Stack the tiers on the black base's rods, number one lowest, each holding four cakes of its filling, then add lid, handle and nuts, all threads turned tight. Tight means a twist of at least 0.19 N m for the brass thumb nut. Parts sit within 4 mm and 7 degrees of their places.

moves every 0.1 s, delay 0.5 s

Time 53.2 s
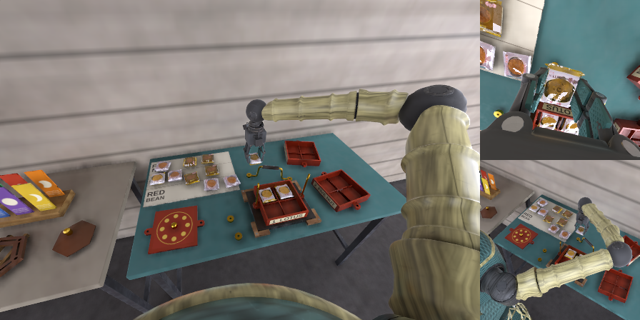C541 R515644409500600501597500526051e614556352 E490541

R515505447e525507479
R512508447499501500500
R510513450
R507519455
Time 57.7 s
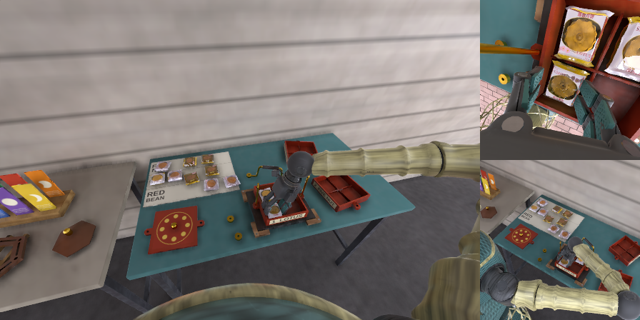C541 R531662354473596494594528522066e656571318 E490541

hold
R500492500
R500483500500500499500
R499469500501500495500e497489502
R499457500502500490500
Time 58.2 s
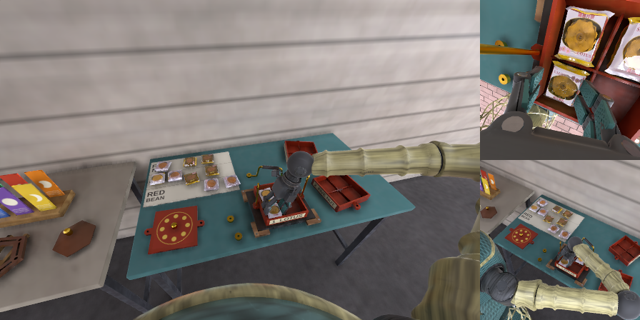C541 R531662354473596494594528522066e655571318 E490541

R497449500503500487500
R494447500503500485500
R486448500503500487500
R477452501502500490500
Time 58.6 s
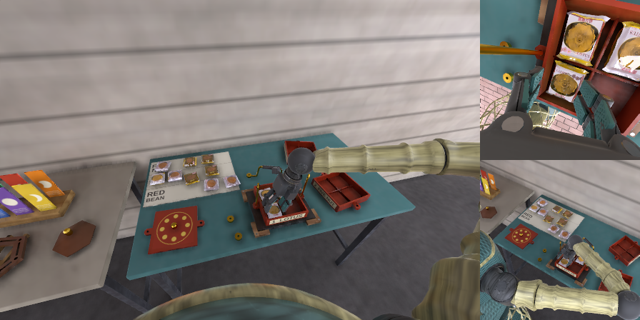C541 R531657354475597494594526522066e656570318 E490541

R464462501501500494500e462468528
R454474502
R448486504
R446493505500499500507
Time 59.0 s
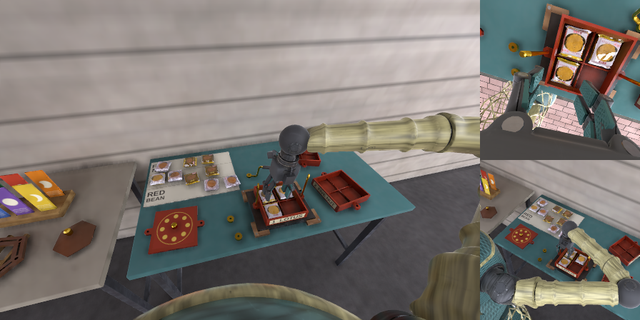C541 R530635354493600499597507523066e650558323 E490541

R445499506
R445502507e448494530
R446505509
R447508511
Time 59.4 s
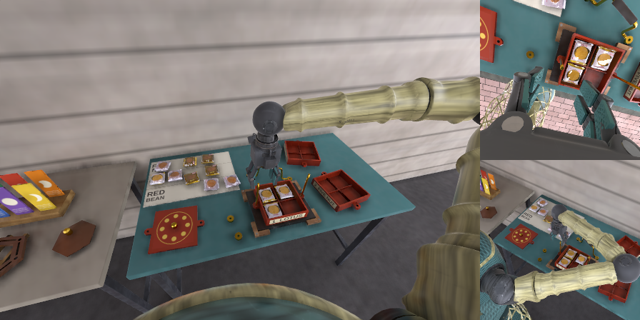C541 R513620355500600500597500523066e633543334 E490541

R447510513500499501500
R447510514500499501506
R448511515
R449512517
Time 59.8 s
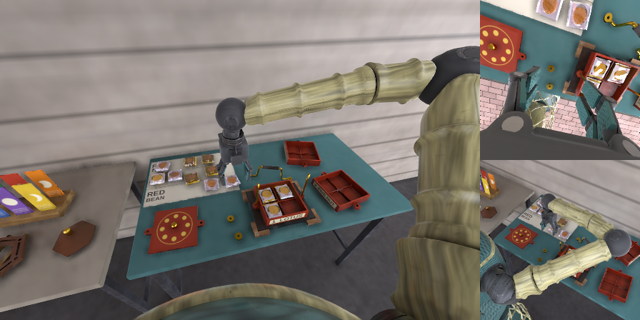C541 R489620357501600500597499524073e610536348 E490541

R450513519
R450513521
R451514522501499501500
R452515523
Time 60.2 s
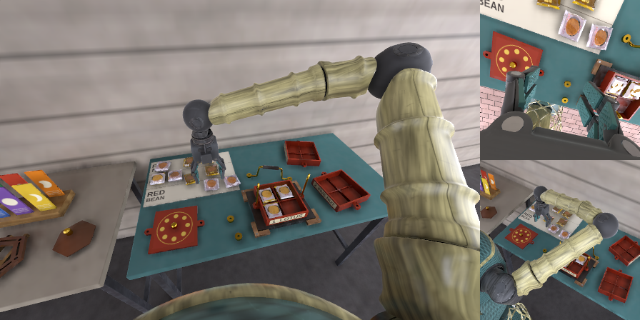C541 R466624363501600499597499524079e586536358 E490541

R453516525
R454516526
R455517527
R456518529
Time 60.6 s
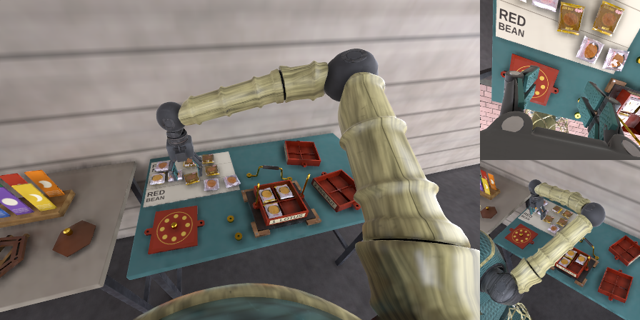C541 R444629371501600499597499525079e563540364 E490541

R458520530
R459521531
R461524531501499501500
R464528529
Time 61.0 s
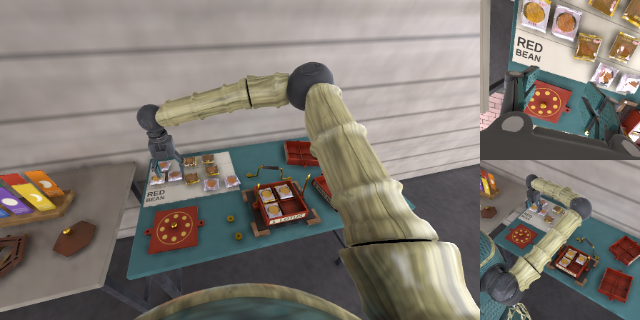C541 R423636381501600499597500525079e542547366 E490541

R472535524
R481539518
R491532510
R499522504
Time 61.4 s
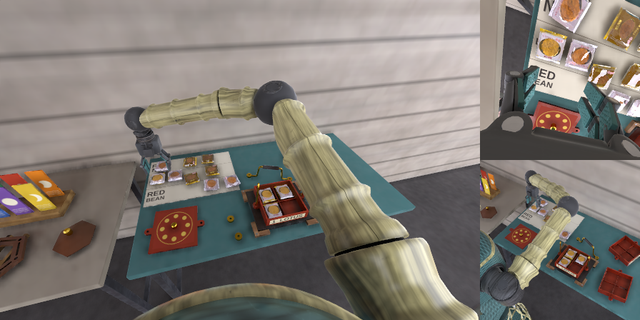C541 R405644394501600499597500525079e521558365 E490541

R502511502
R502503501501500500500
R501500501
hold
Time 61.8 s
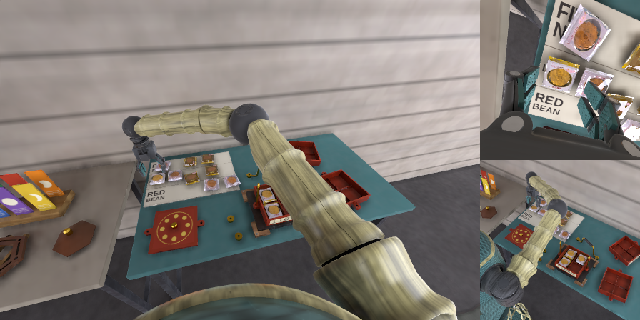C541 R393659402500600499597500526079e504572362 E490541

hold
hold
hold
R501500500
